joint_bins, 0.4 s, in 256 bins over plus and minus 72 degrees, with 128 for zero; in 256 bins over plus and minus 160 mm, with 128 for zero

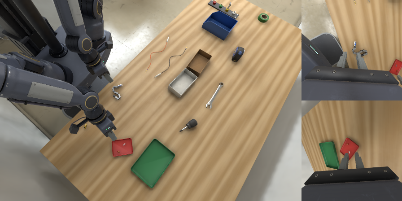R joints 1 24 7 129 90 -36 8, 429 -241 77, 41 -22 -88, -85 25 -46, 20. L joints -77 38 -21 130 147 -29 144, 272 -12 76, 30 7 -95, 81 -54 22, 30. Torso joints 486. Camera 593 -285 772, -12 35 -93, 89 45 5

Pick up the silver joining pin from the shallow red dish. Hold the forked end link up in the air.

128 129 128 128 126 128 129 45 127 129 128 128 129 128 130 70 128
